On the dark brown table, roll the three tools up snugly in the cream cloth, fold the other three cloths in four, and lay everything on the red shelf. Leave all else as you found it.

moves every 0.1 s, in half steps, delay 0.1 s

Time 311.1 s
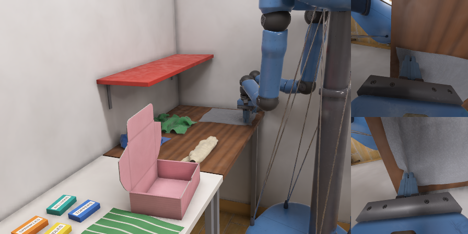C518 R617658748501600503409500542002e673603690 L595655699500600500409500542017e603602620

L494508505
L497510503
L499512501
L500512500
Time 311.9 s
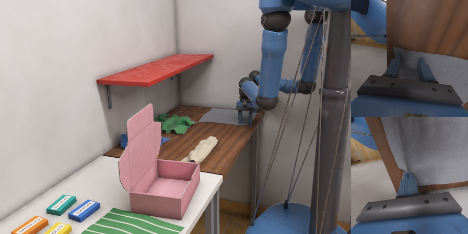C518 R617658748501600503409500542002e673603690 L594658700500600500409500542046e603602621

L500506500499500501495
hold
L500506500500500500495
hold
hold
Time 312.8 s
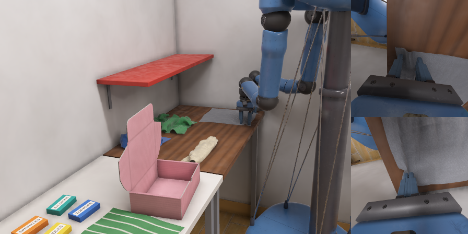C518 R617658748501600503409500542002e673603690 L594658700500600500409500542036e603602621

L501506499500500500495
hold
hold
L501506499500500500496
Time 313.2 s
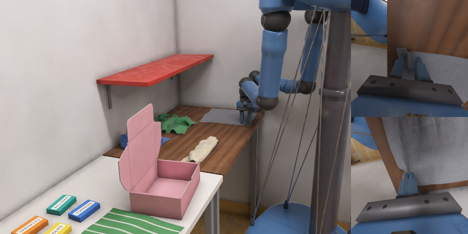C518 R617658748501600503409500542002e673603690 L594658700500600500409500542031e603602621

hold
hold
L501508499499500501495
hold
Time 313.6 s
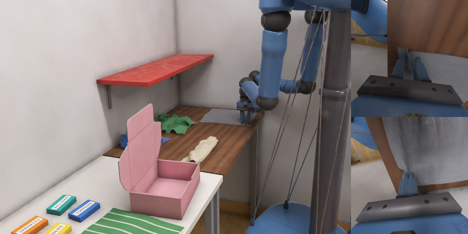C518 R617658748501600503409500542002e673603690 L594658700500600500409500542027e603602621

L499506499499500499495
hold
L500508500500500500500
L501506499500500500494
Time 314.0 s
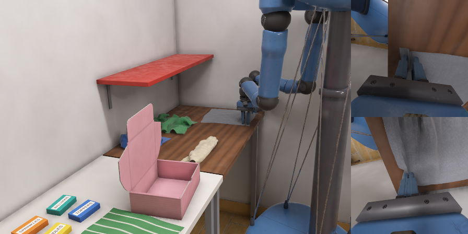C518 R617658748501600503409500542002e673603690 L594658700500600500409500542017e603602621

hold
hold
hold
L500506497499500501494
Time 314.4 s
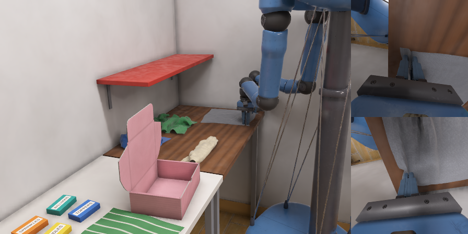C518 R617658748501600503409500542002e673603690 L594658700500600500409500542012e603602621

L500506497500500500494
L501506499500500500500
hold
hold
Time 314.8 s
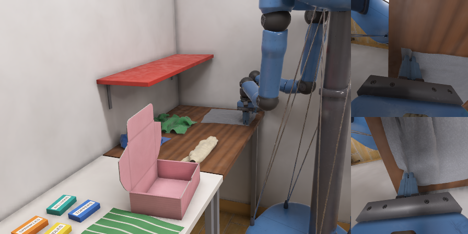C518 R617658748501600503409500542002e673603690 L595658700500600500409500542004e603602620

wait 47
L499500501
hold
L500502500500500500495
L500500500
hold
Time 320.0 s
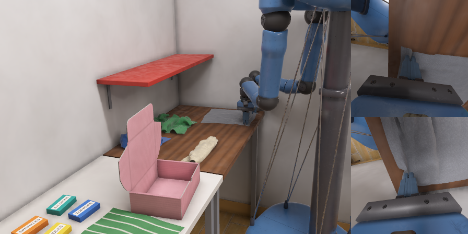C518 R617658748501600503409500542002e673603690 L595658700500600500409500542003e603602620

hold
L500502503500500500510
L500502503500500500506
L500500500
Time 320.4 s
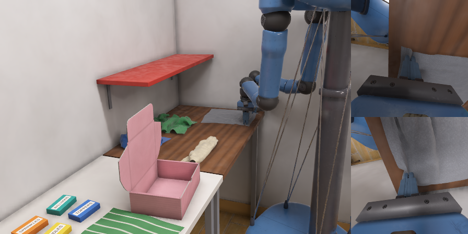C518 R617658748501600503409500542002e673603690 L595658700500600500409500542002e603602621

hold
hold
hold
L499502501500500500495
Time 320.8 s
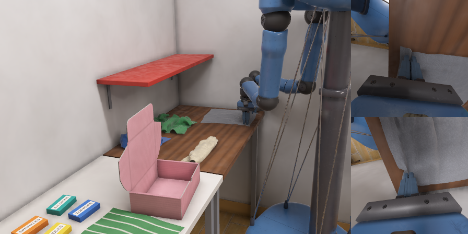C518 R617658748501600503409500542002e673603690 L595658700500600500409500542007e603602620

hold
hold
hold
R500504500 L500498500
R500494500e503488497 L500488500e500488500
